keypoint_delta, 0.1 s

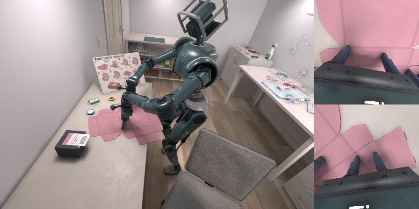R -156 715 890, -17 99 -1, -4 0 100, 40. L -161 715 708, -20 98 -4, -20 0 98, 89. Base. Camera 1551, 6 61 79, 100 -10 0

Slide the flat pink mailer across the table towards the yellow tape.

R498504499497499499499499499 L497503498499500500497500499 B500500500
